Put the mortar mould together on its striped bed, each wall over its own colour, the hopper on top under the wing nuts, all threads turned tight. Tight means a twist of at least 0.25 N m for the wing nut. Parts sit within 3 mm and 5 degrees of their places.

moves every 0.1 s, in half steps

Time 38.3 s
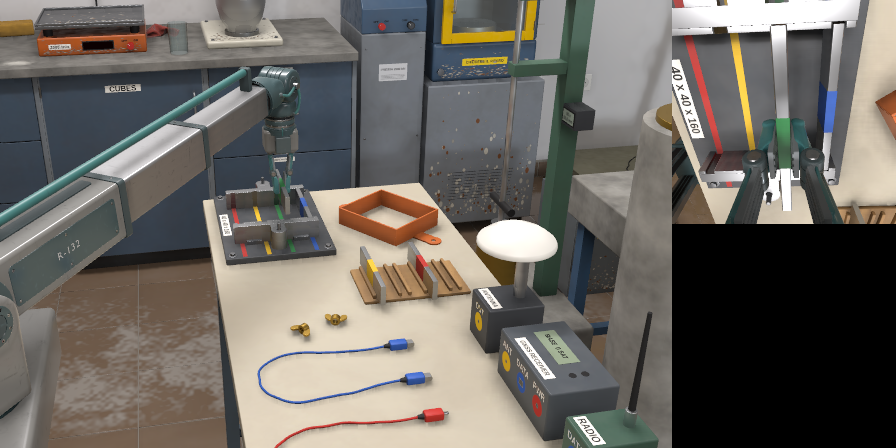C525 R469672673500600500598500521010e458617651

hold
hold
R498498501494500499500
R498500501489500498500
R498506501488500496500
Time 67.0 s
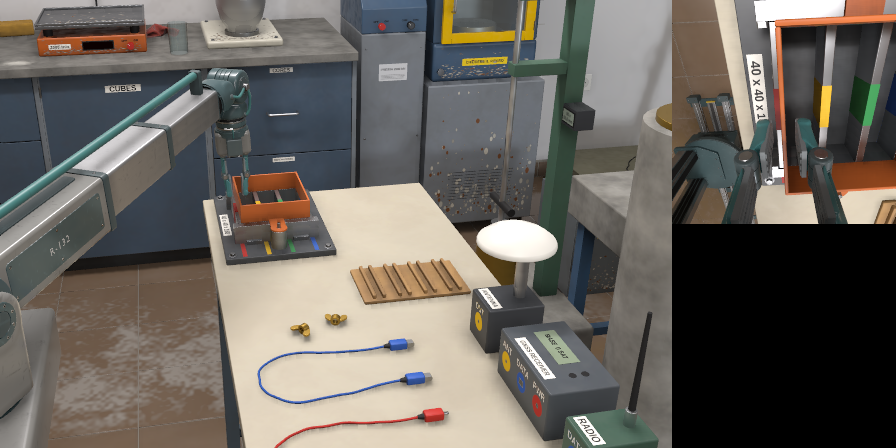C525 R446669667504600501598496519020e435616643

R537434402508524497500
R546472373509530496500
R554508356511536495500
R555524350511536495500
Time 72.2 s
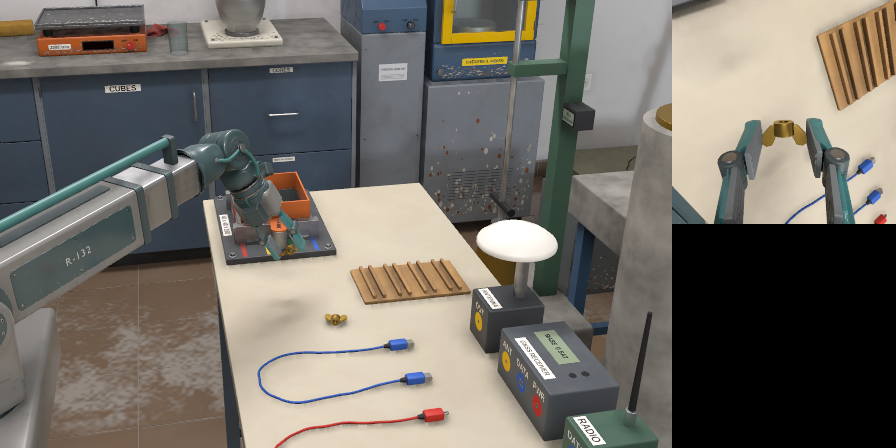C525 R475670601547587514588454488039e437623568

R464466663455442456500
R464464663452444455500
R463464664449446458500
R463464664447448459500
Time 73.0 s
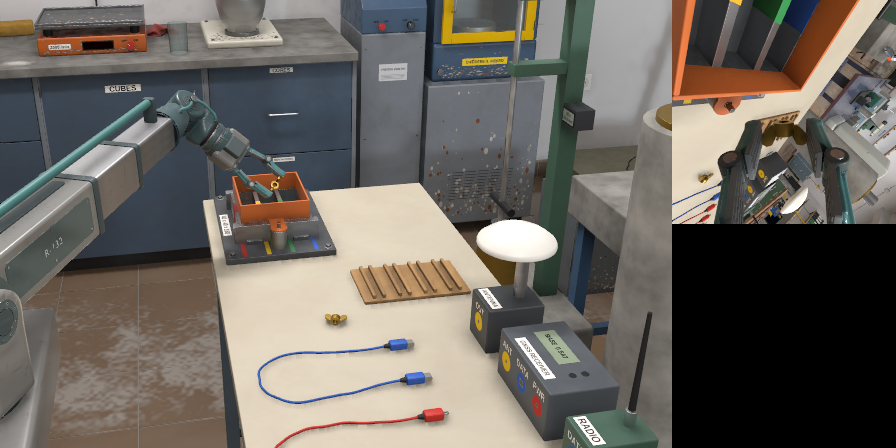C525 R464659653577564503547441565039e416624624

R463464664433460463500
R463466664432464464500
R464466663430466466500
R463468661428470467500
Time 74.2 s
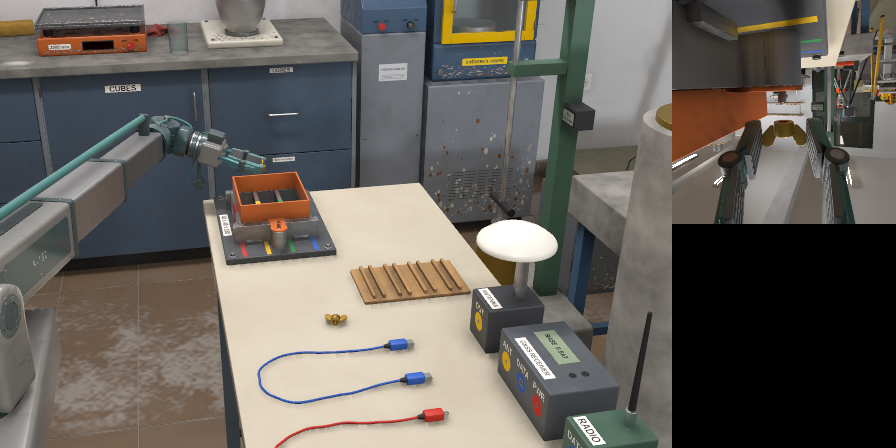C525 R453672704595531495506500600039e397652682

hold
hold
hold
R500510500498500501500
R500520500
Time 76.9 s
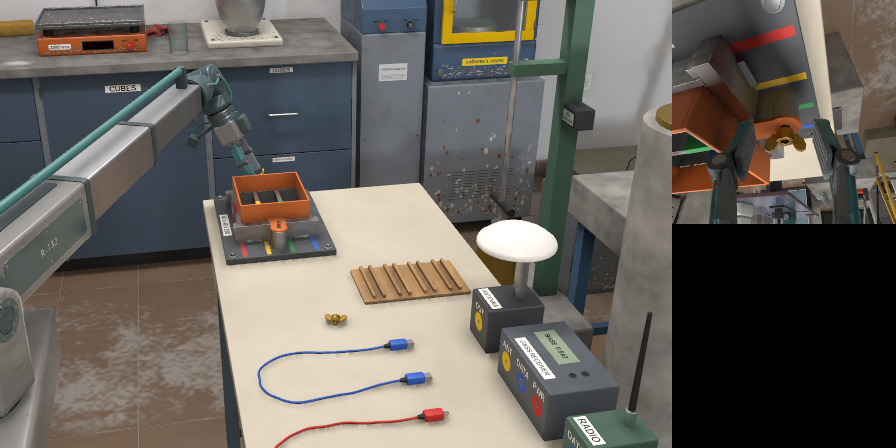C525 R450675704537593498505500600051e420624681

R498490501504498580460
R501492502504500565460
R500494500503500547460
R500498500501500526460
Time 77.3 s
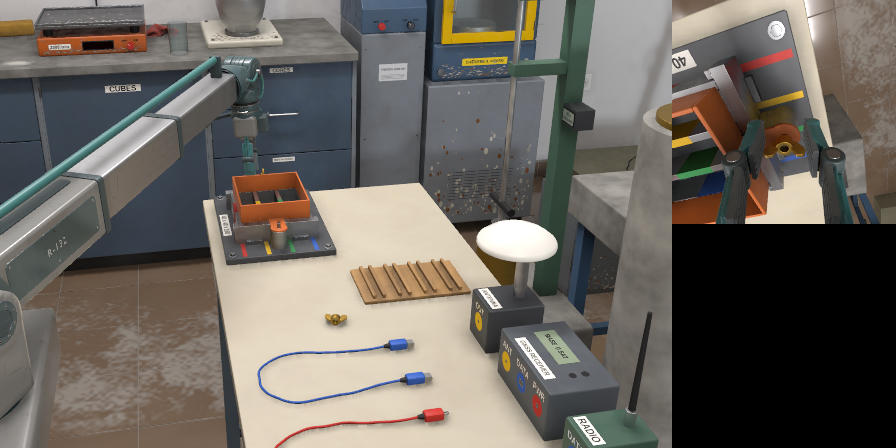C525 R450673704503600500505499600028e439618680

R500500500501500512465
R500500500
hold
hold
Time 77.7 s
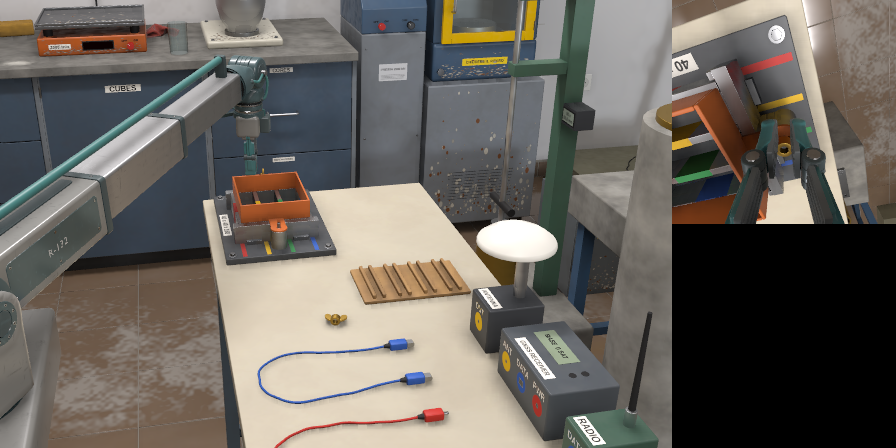C525 R450673704500600501505499600008e442618680

hold
hold
hold
R513500525
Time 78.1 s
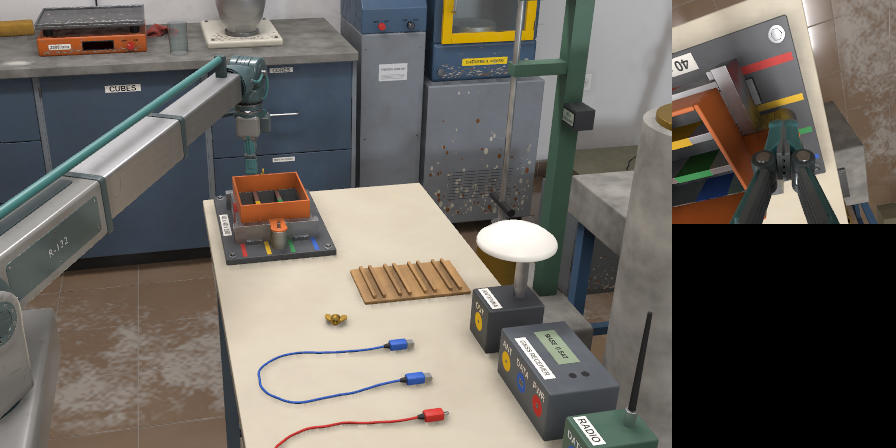C525 R450673704500600501505499600000e442618680

R527500547
R555502545
R573502518
R571502473500500500500
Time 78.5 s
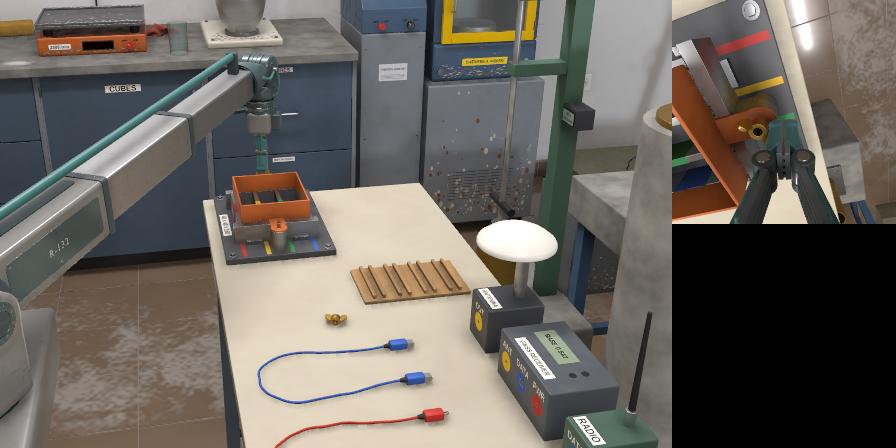C525 R458673709500600500505500600000e448618686

R554502438
R507500422
R468498425
R434500458
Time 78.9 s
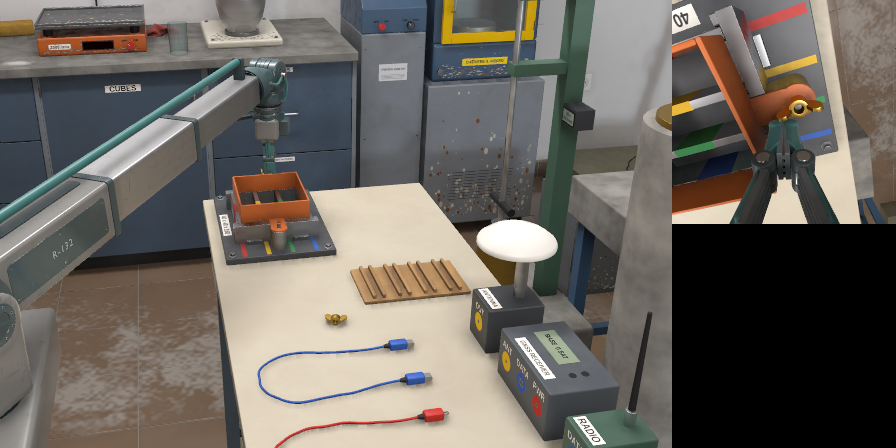C525 R460673698500600501505499600000e452618676

R418500498
R432502542
R461502571
R510502578
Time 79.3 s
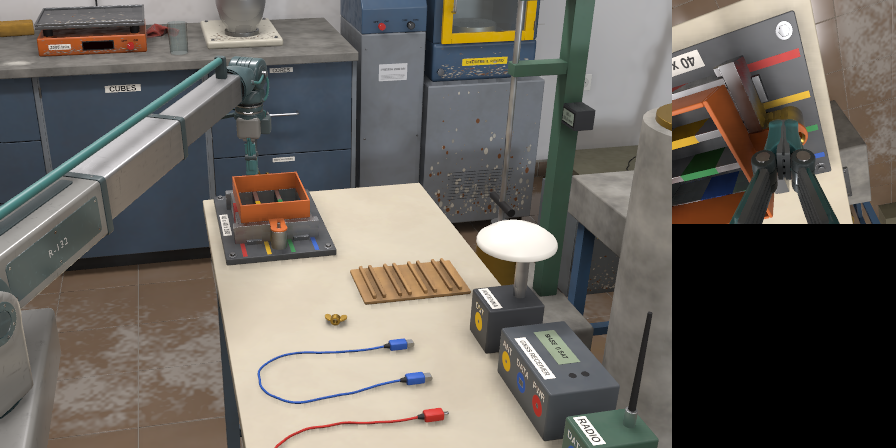C525 R450673704500600500505500600000e443618678

R548502566
R574502527
R580500482
R556500444
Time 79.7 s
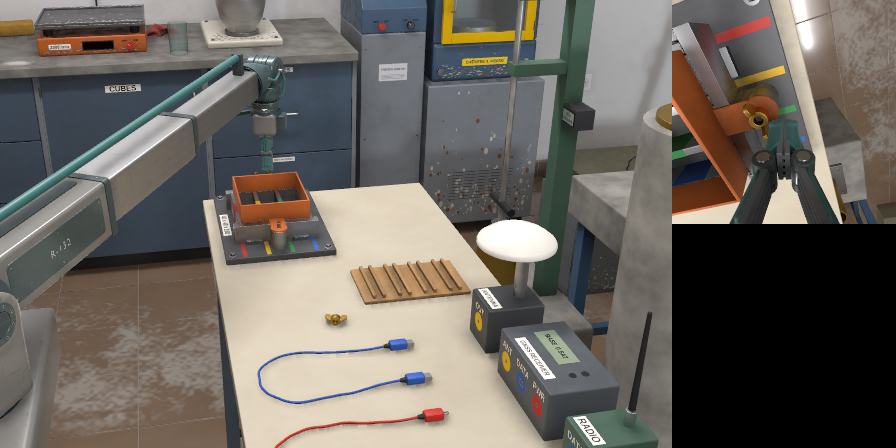C525 R460674708500600500505500600000e451618685

R519500421
R472500427
R438500446
R422500493
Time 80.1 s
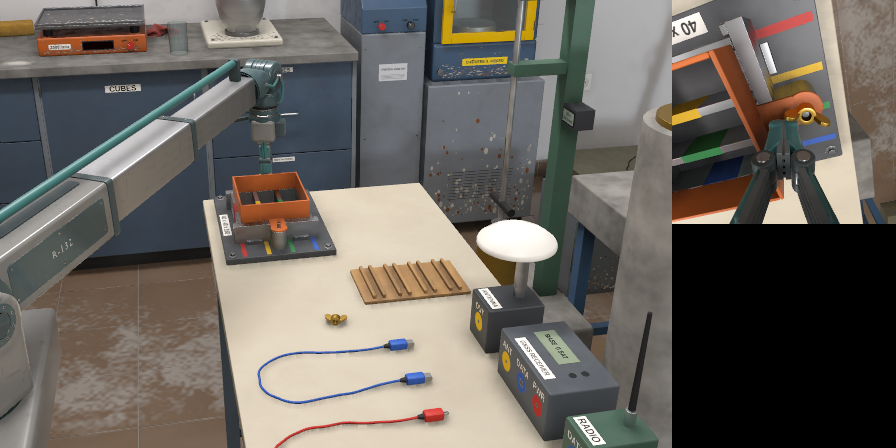C525 R457674697500600501505499600000e450618674

R426502534
R459500567
R500502580
R543502565
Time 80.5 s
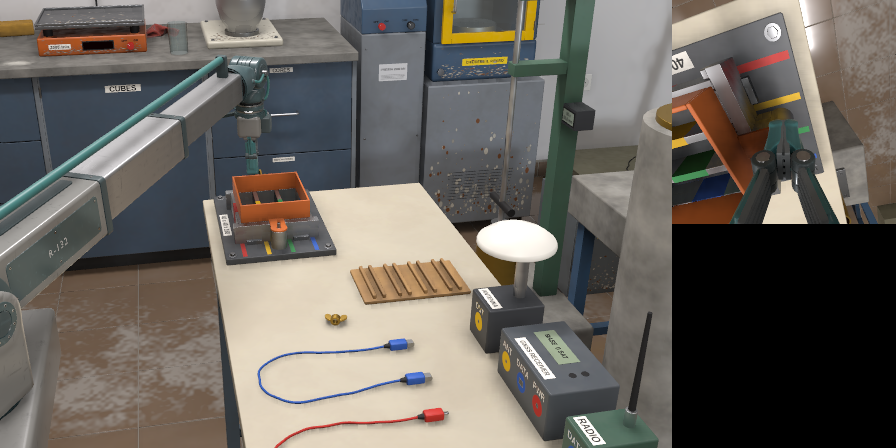C525 R451674707500600500505500600000e443618681

R571502536
R579500487
R565500450
R524500425
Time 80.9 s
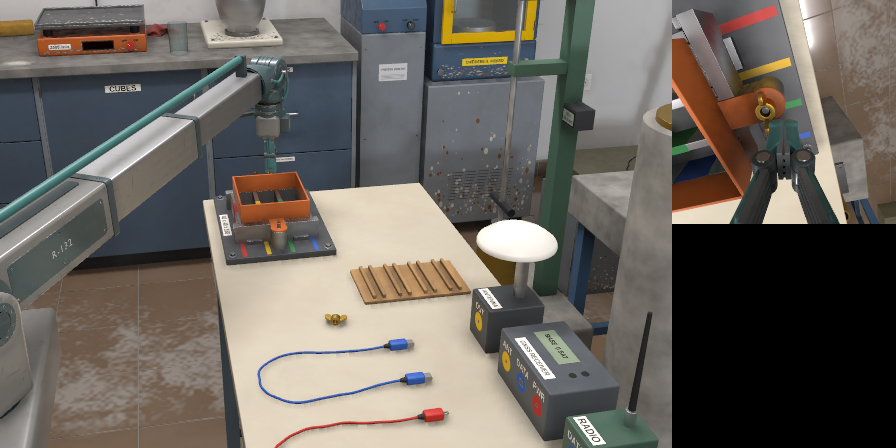C525 R461674706500600501505499600000e452618683

R483500422
R447500444
R423500483
R427502531
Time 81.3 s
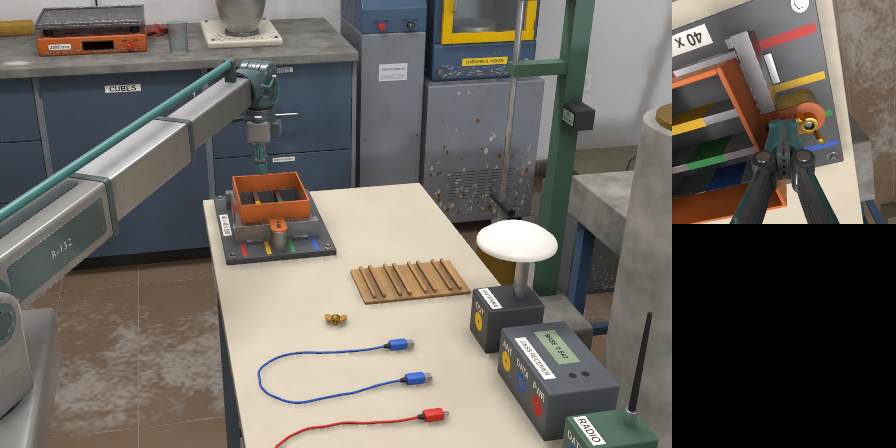C525 R454674698500600501505499600000e448619674

R448502562
R496502578
R536502573
R569502540
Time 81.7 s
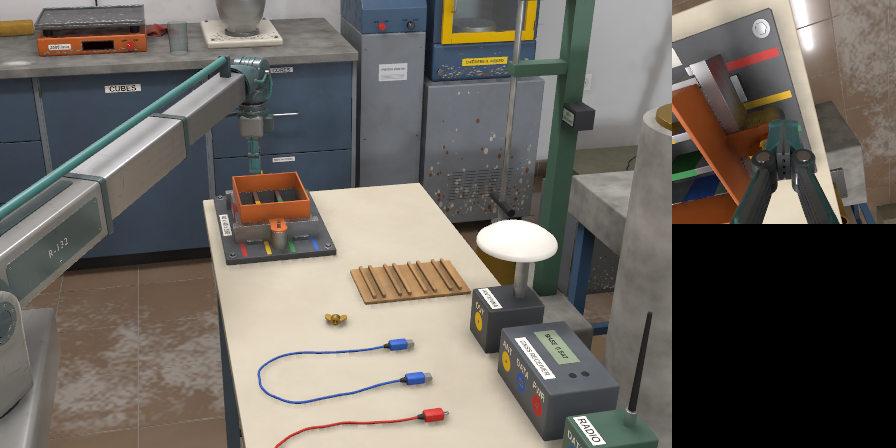C525 R453675709500600500505500600000e444619684

R581500498
R566500455
R534500426
R485500423
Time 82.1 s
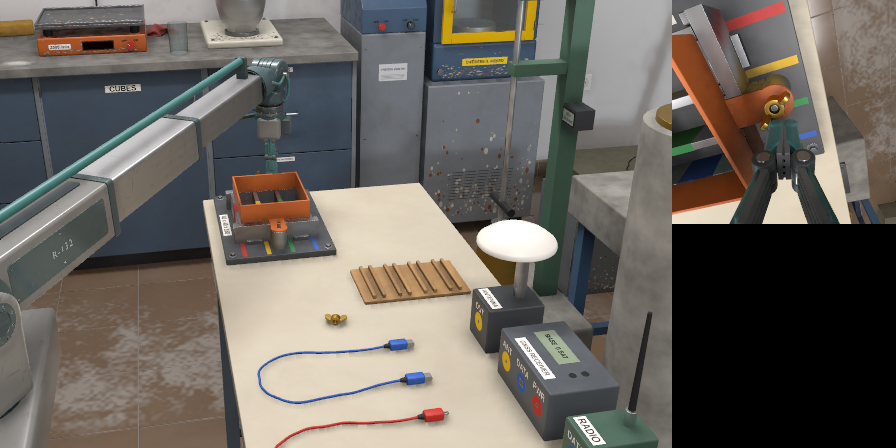C525 R462675703500600501505499600000e453619681

R453500435
R430500480
R429498520
R451486534
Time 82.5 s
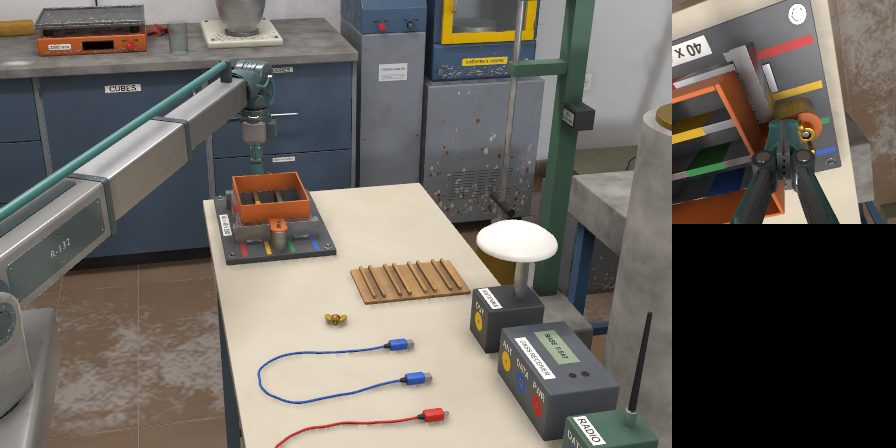C525 R452674699500600501505499600000e445619674

R483474529498500501520
R518470519
R539476514
R537486511
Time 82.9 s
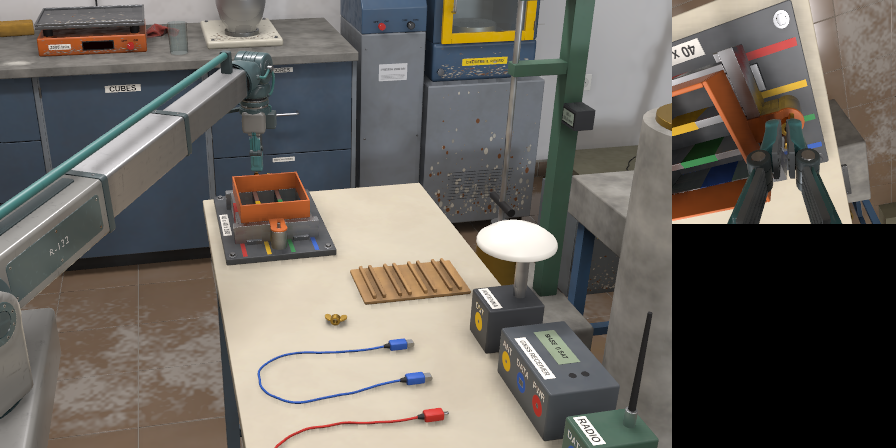C525 R454670703500600500505500600010e445615679

hold
R507498503
hold
hold
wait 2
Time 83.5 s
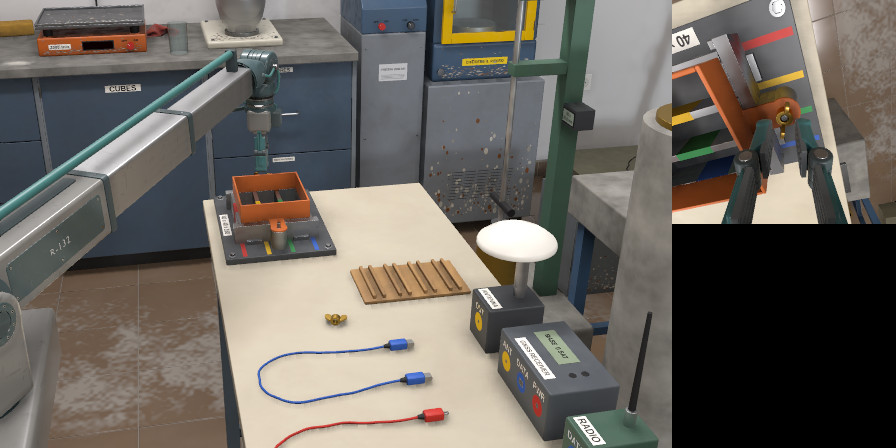C525 R456670703500600500505500600020e448615680

R500510500502510499500
R501520502500522500500
R501528502500530500500
R501528502500530500500
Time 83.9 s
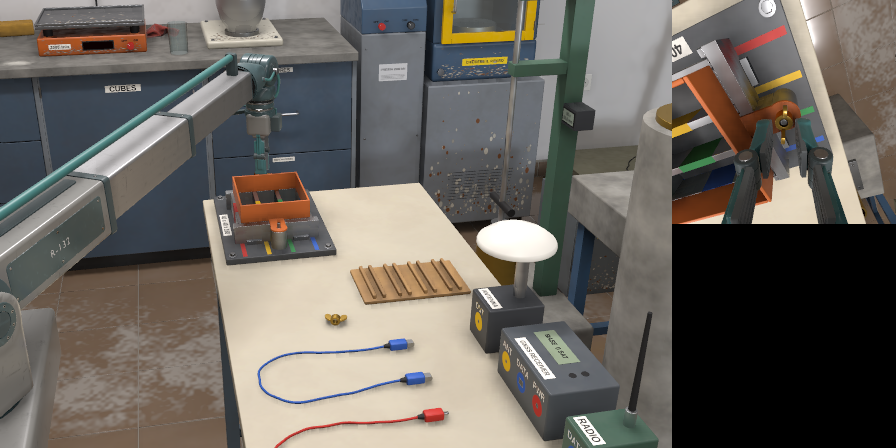C525 R456673703500600500516500599020e448617680

R500522500500522500500
hold
hold
R500500500500502500480
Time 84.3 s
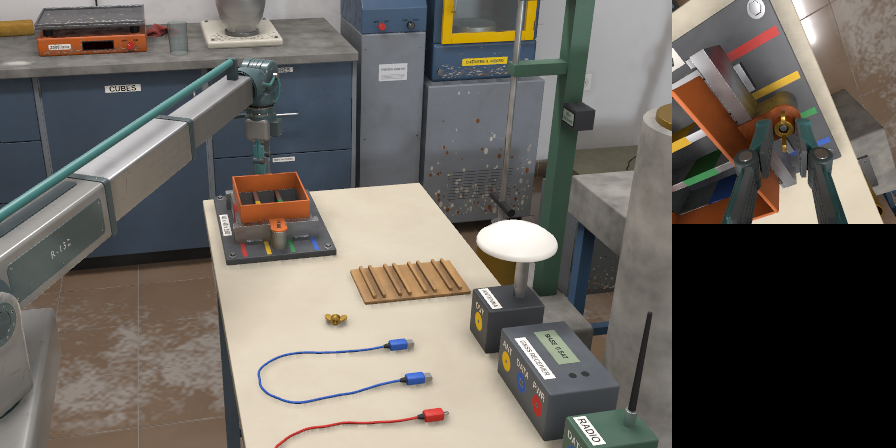C525 R456675703500600500523500597020e448619680

hold
hold
hold
hold
hold
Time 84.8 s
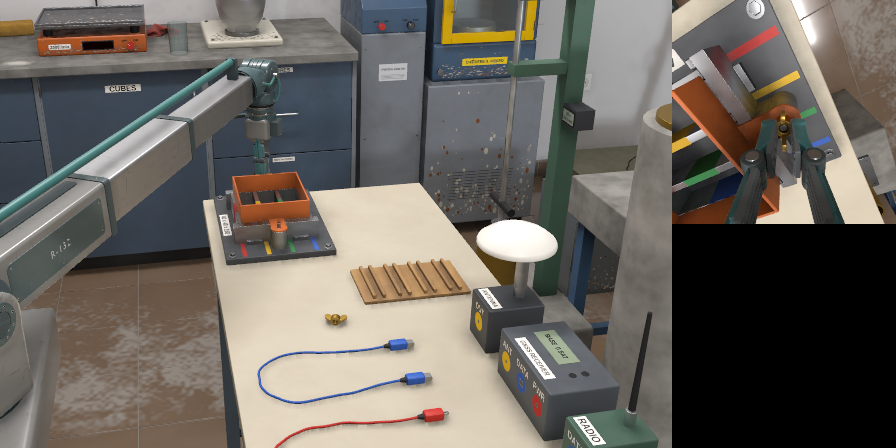C525 R456675703500600500523500597006e448619680

hold
hold
hold
hold
R500500500500506500500
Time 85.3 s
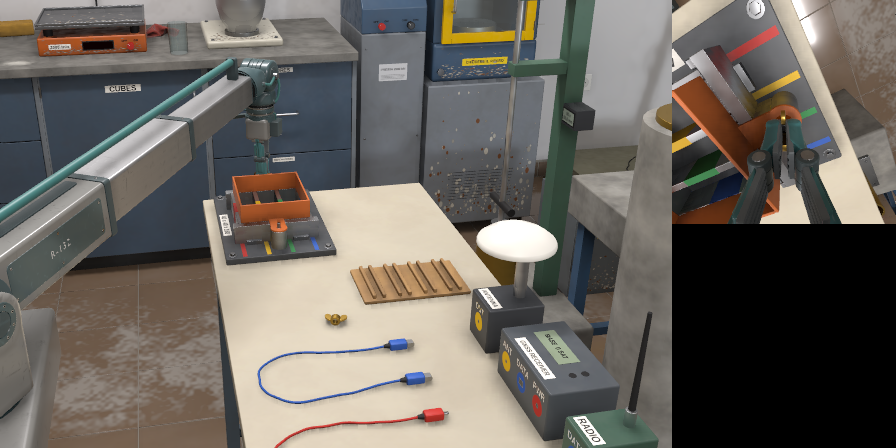C525 R456675703500600500523500597003e448619680

R500500500500536500500
R500500500500574500500
R500500500500602500500
R500500500500616500500
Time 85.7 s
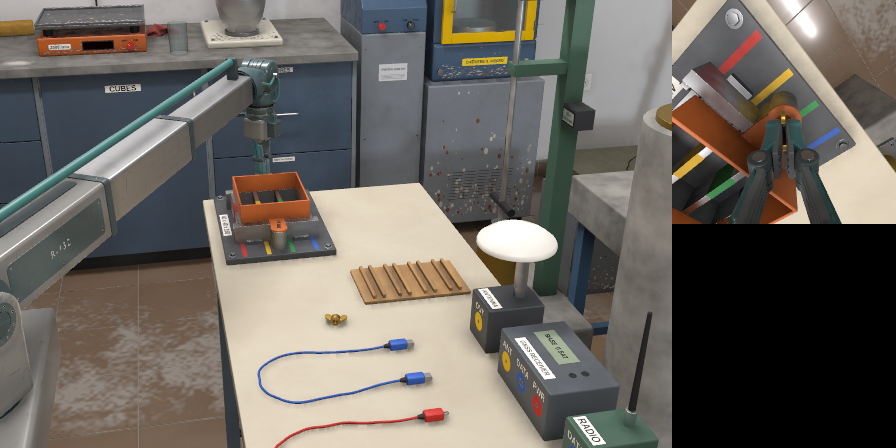C525 R456675703500600500551500586003e448619680

R500500500500620500500
R500500500500622500500
R500500500500622500500
R500500500500622500500
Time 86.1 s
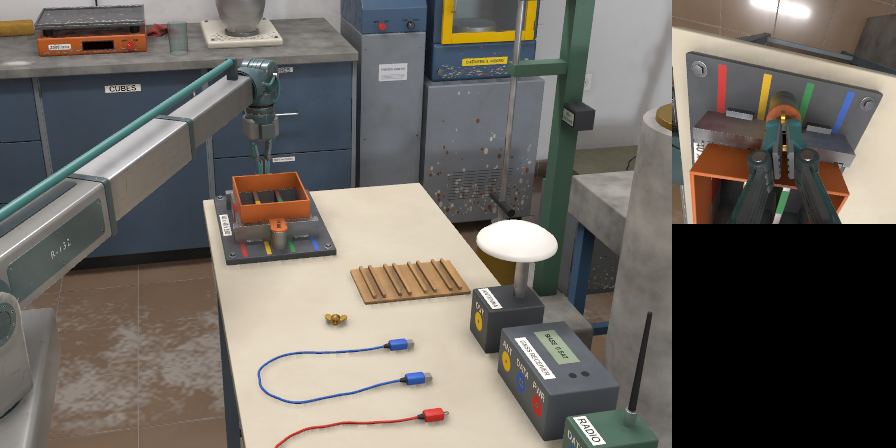C525 R456675703500600500593500536003e448619680

R501500502500622500500
R501500502500616500500
R501500502500586500500
hold
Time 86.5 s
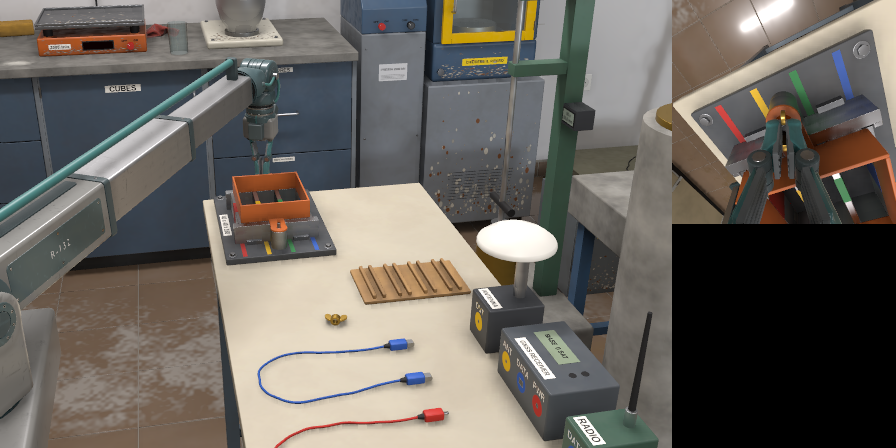C525 R456675703500600500597500476003e448619680

hold
hold
hold
hold
R501500502500506500512
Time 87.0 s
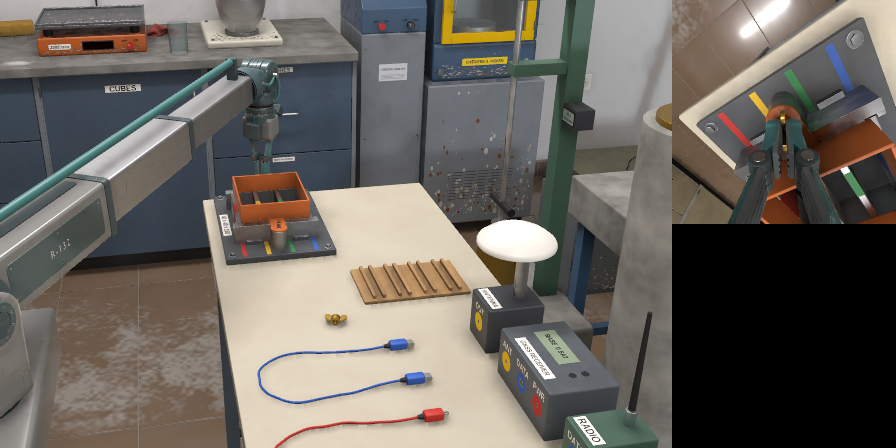C525 R456675703500600500595500468003e448619680

hold
hold
hold
hold
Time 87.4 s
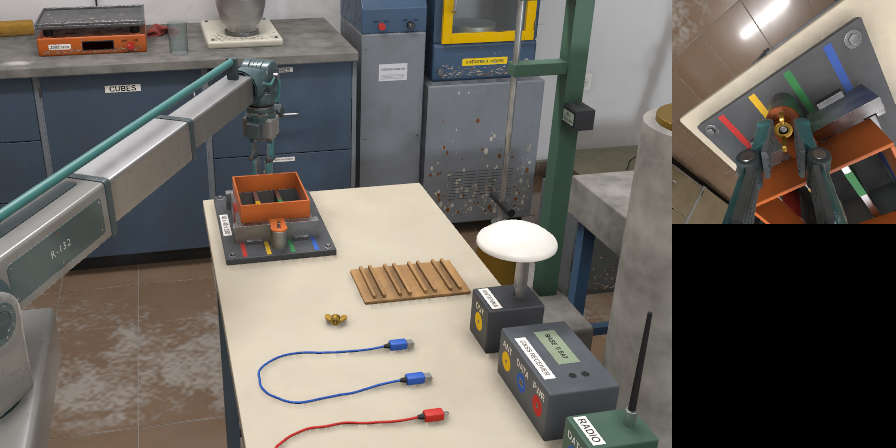C525 R456675703500600500594500466018e448619680

hold
R499484498
R499454498
R506422484500508500500
R515398458497524499500
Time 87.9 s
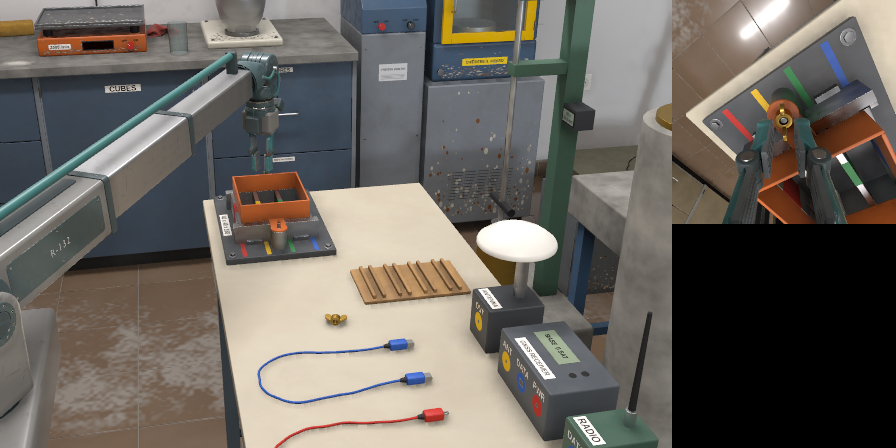C525 R456669703500600500594500465018e448614680

R526408421494548499540
R538440386492570498500
R546480362492586498500
R551508348491594497500
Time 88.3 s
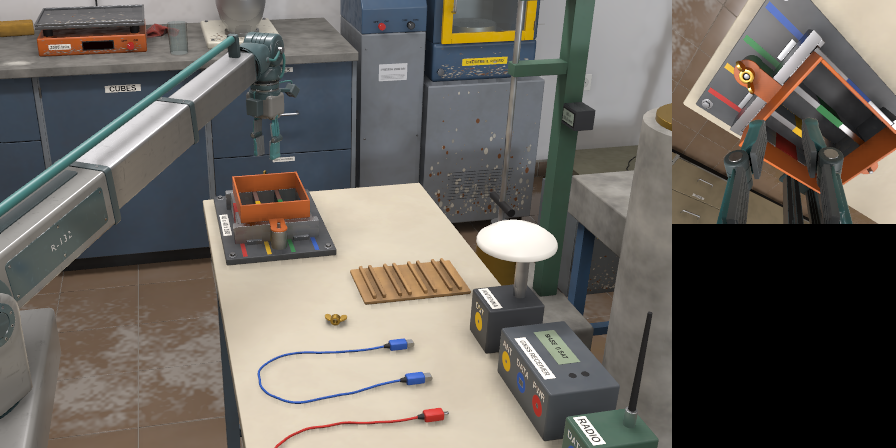C525 R461658688500600497578498437038e452604667

R551520346489596495500
R553524344488598494500
R553526344487598492500
R553526344489598491500
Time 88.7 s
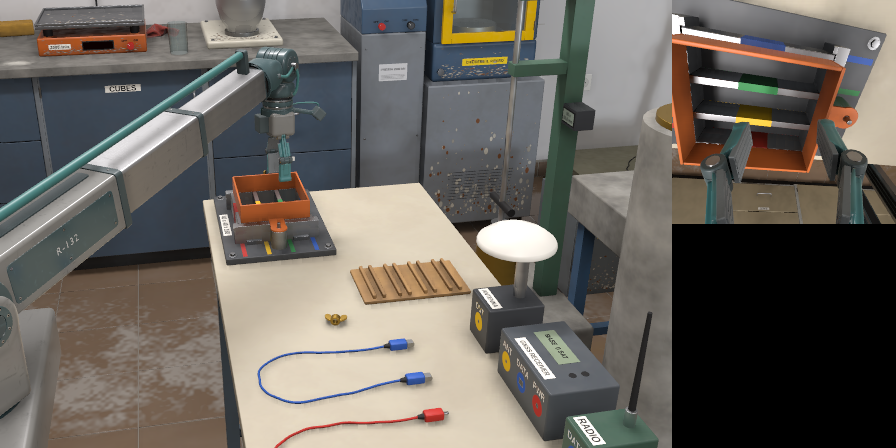C525 R469661663500600491535492407058e459608646

R552526343488596489500
R550524344488596486500
R551524346488596486500
R551524346489596484500
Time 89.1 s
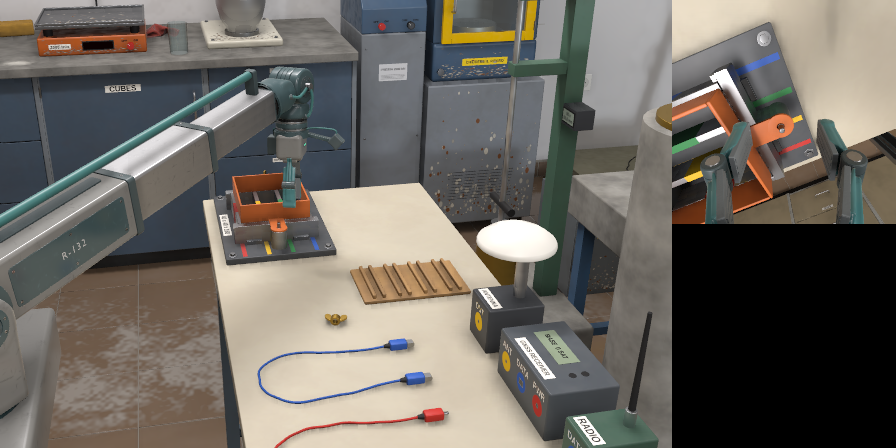C525 R477665638499599485482485403058e465612625

R551524346489596484500
R552524343488596482500
R553526344488596479500
R553526344488596479500
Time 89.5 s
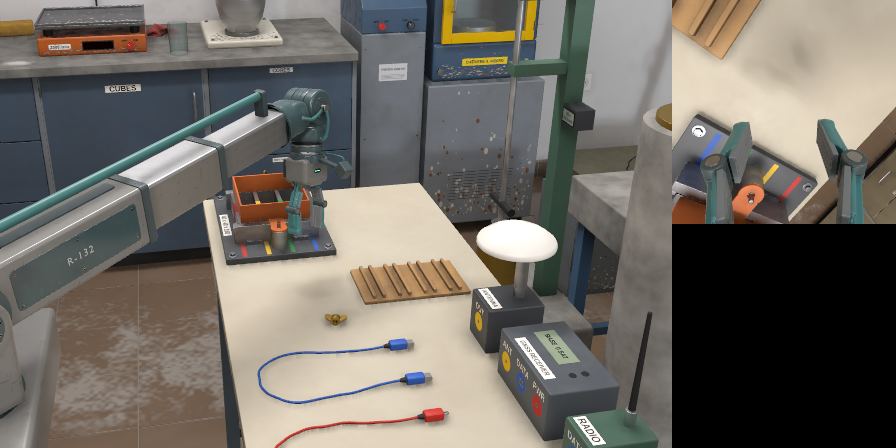C525 R485669613499598479434484427058e471616605

R551526346487594477500
R550524344489594476500
R549530349487592475500
R547540356489586474500
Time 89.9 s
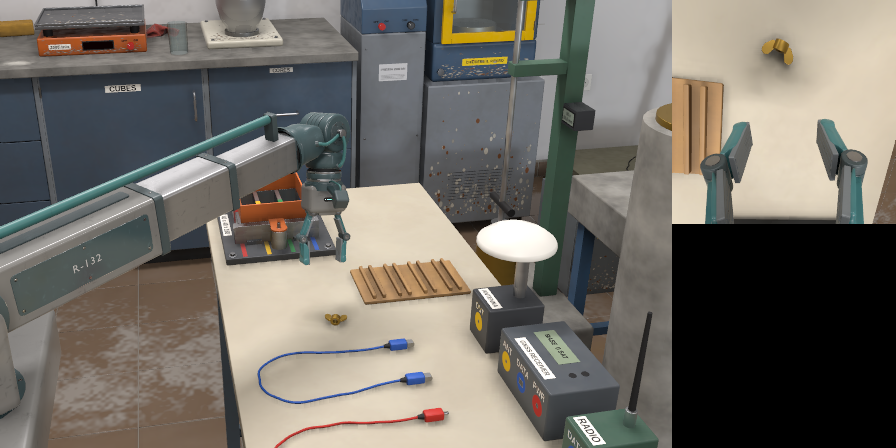C525 R493674588499596474405491471058e477620585

R539554383490570478500
R526562421493546486500
R514556461497524492500
hold
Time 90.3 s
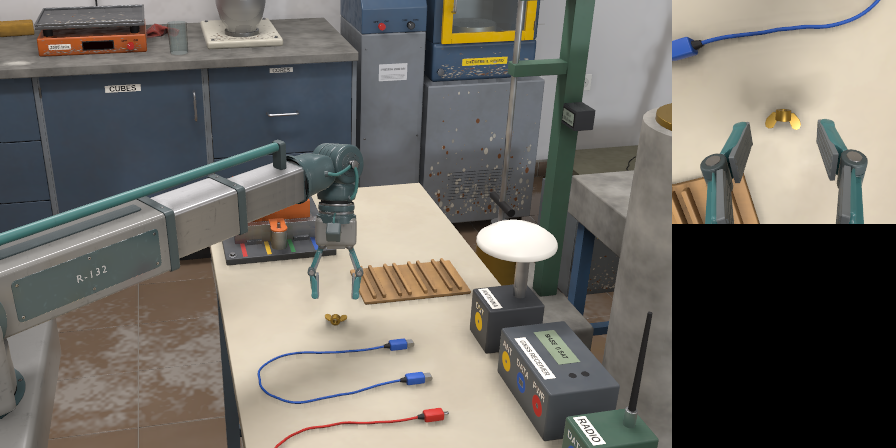C525 R498682573499595470400499503058e481629573

R501516497
hold
hold
hold
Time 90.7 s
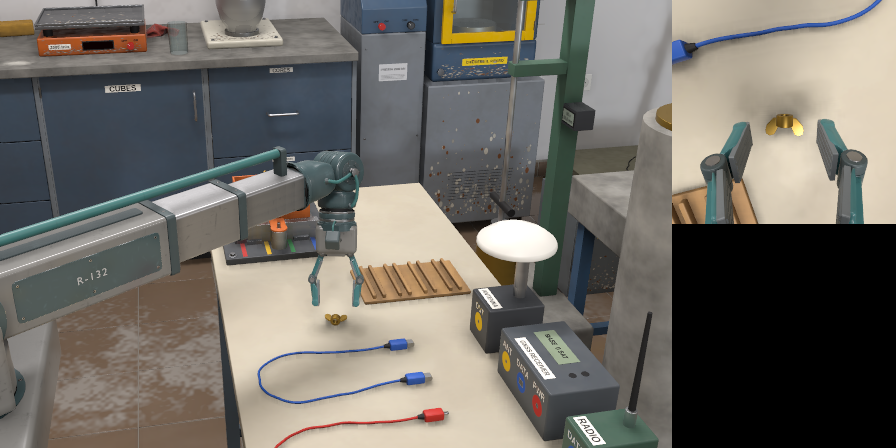C525 R498685572499595470400500504058e481630572

R499514498498506501500
R501528497498512501500
R501542497498512501500
R502544499
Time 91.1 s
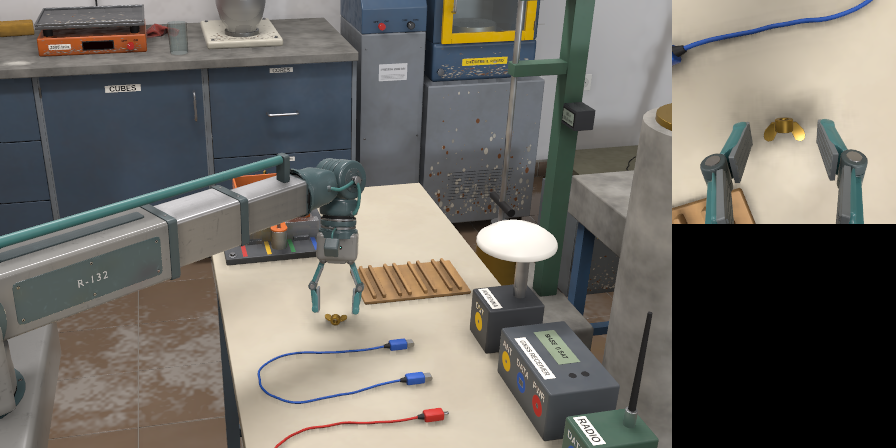C525 R498689572497595469400500509058e482633572

R500532500500504500500
hold
hold
R500502500500500500460
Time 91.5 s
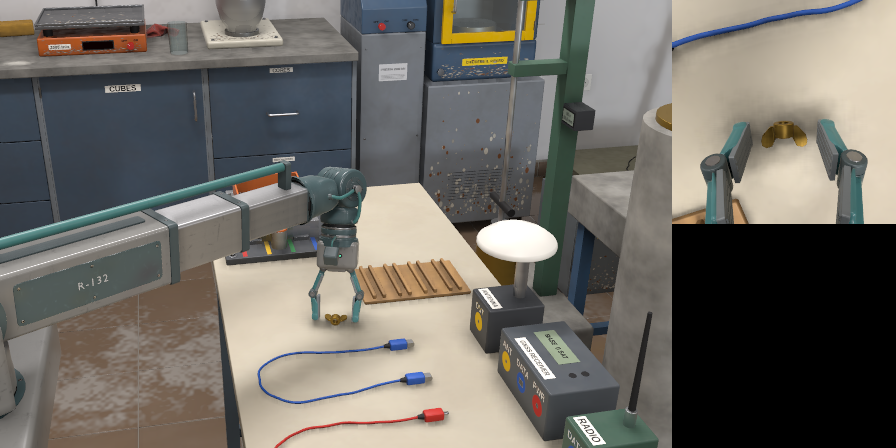C525 R498692572496595469401500510058e482637572

R500500500500500500460
R500500500500500500460
R500500500500500500460
R500500500500500500460
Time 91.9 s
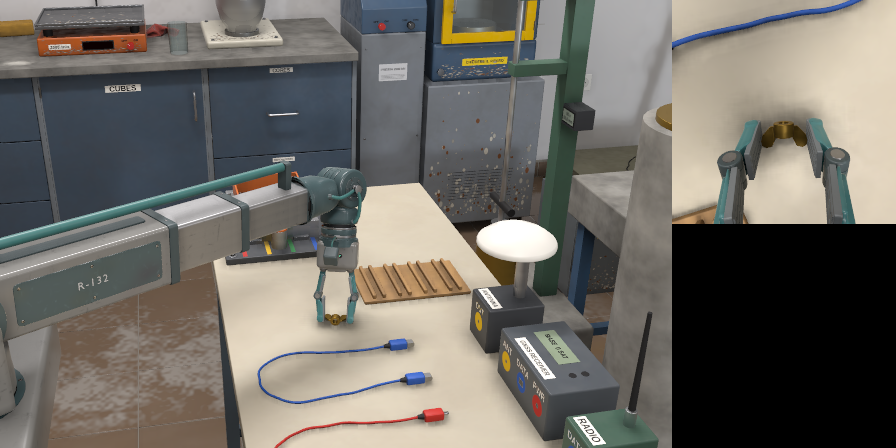C525 R498692572496595469401500510039e482637572

hold
hold
hold
R498470501502500499500
R497438507504500499500
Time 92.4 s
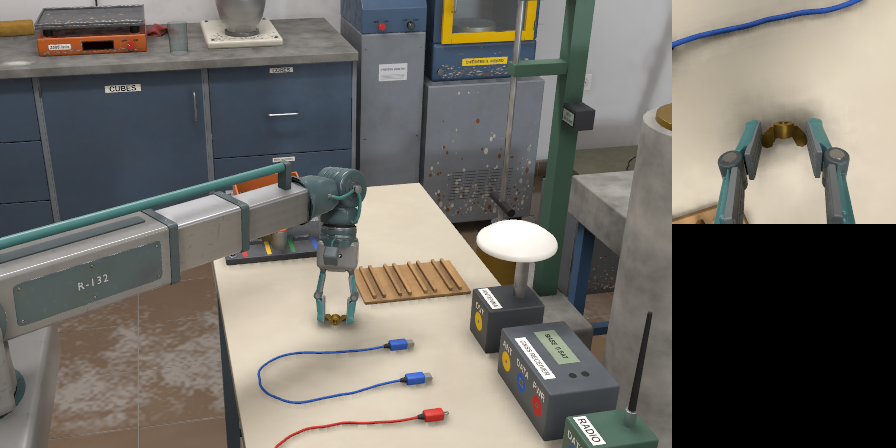C525 R498692572496595469401500510039e482636572

R486406529521496502500
R472396558539494507500
R457418593562490513500
R446446620580486513500
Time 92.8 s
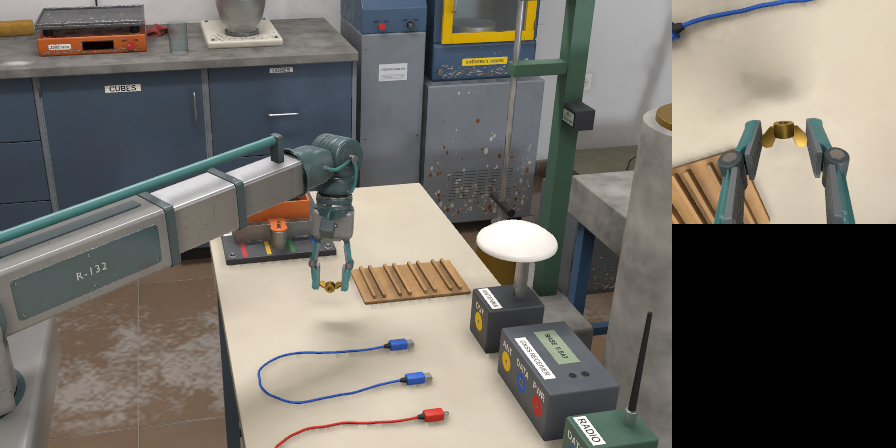C525 R495677579495599486400496507039e480622570

R441472636592484514500
R438484642597486513500
R438488642600486511500
R438488642601488508500
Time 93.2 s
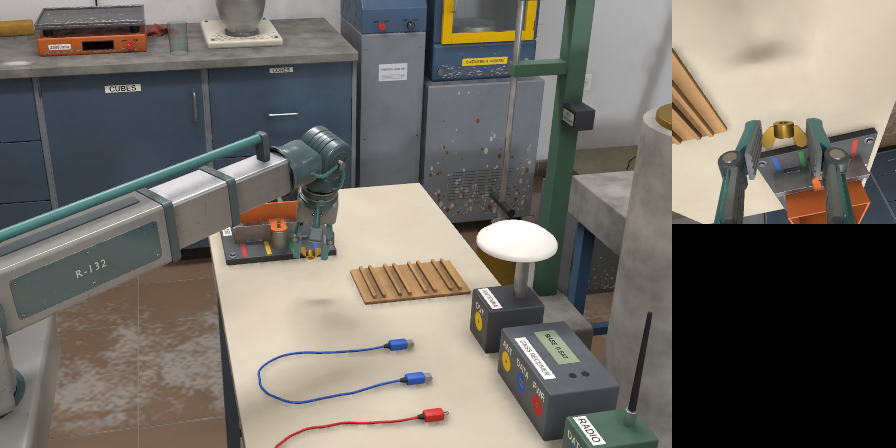C525 R486673601487593534401489494039e475622565

R437488641601488506500
R437486641600490504500
R439488637599492502500
R443490629593494501500
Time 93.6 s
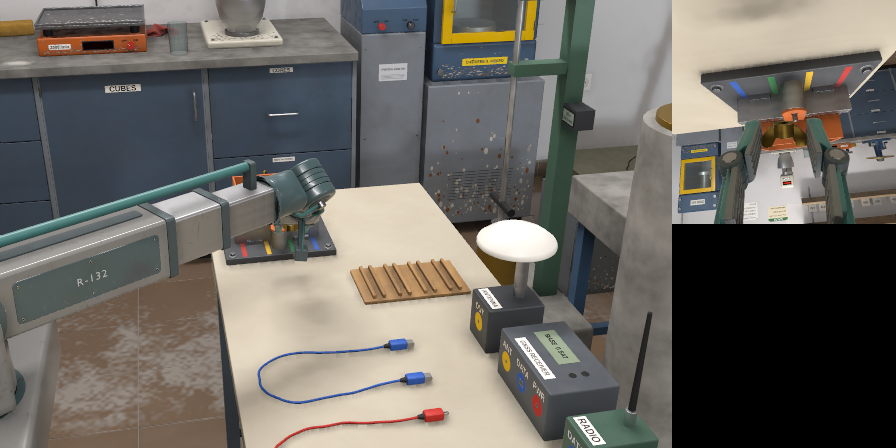C525 R476671624482562576402493482039e468635563

R457506600576498501500
R472520568553500500500
R486524536530502501500
R494518516
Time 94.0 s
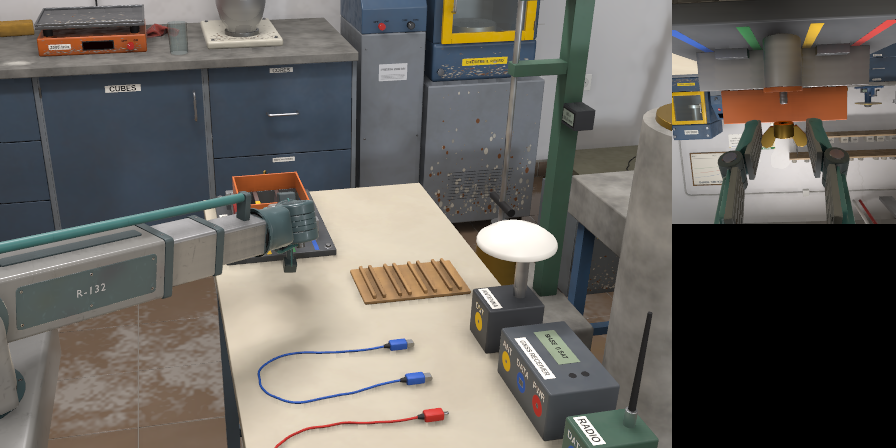C525 R470672637481533593402500480039e464650567

hold
hold
hold
hold
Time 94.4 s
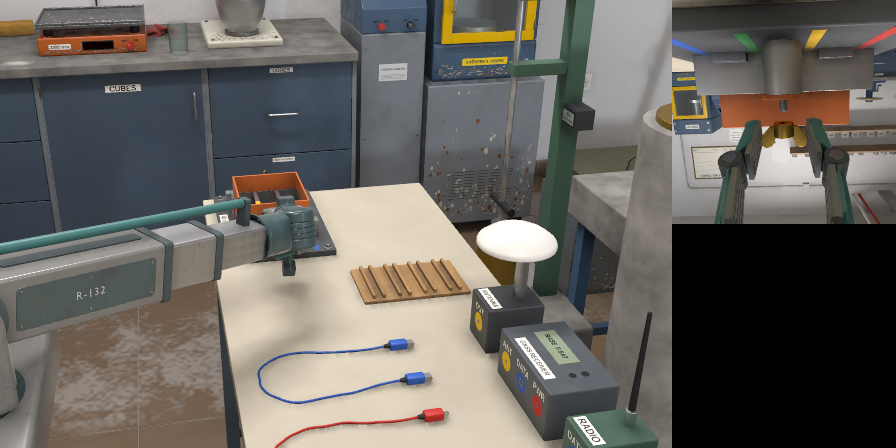C525 R470673638481531593402500480039e464652567

R498510501
R498518501
R499524503
R499522503
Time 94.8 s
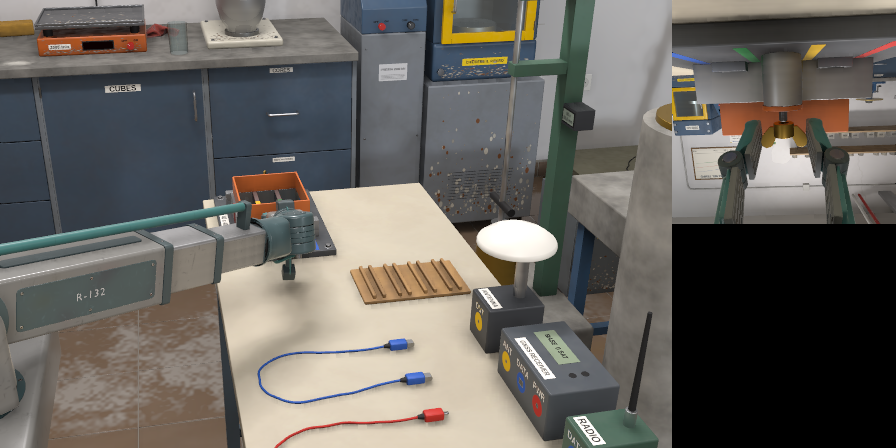C525 R470676638481531593402500480039e464654567

R500516500
R500508500
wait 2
R500502500500500500512
hold
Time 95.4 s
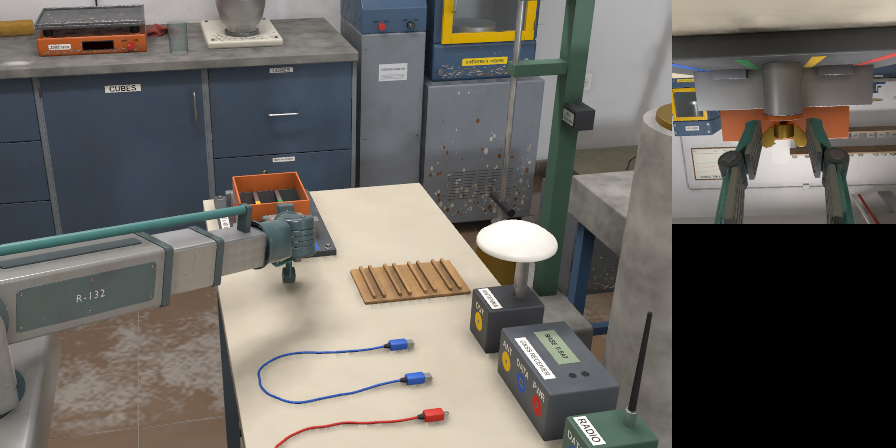C525 R470677638481531593402500480039e464655567

hold
hold
hold
hold
